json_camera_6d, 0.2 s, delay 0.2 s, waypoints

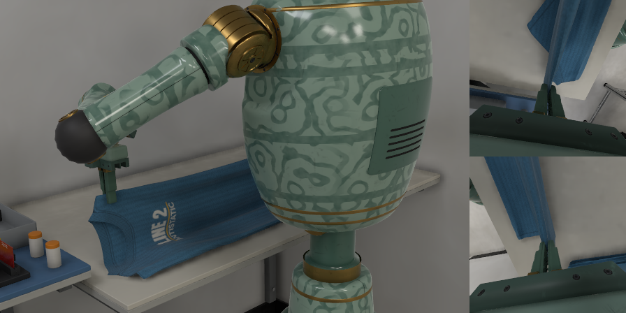R 165 -33 1837, 6 97 24, -69 -14 71, 4. L -278 90 1427, 5 97 23, 69 13 -71, 4. Base. Camera 614, -2 -96 -27
{"right": {"position": [0.165, -0.033, 1.837], "rotation": [-0.717, 0.208, -0.665, -0.694, -0.135, 0.707], "gripper": 0.004}, "left": {"position": [-0.278, 0.090, 1.427], "rotation": [0.718, -0.196, 0.668, 0.695, 0.132, -0.707], "gripper": 0.004}, "base": [0.000, 0.000, 0.000]}

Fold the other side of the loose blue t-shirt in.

{"right": {"position": [0.157, -0.022, 1.850], "rotation": [-0.719, 0.207, -0.664, -0.695, -0.178, 0.697], "gripper": 0.005}, "left": {"position": [-0.287, 0.102, 1.440], "rotation": [0.720, -0.199, 0.665, 0.694, 0.187, -0.695], "gripper": 0.000}, "base": [0.000, 0.000, 0.000]}
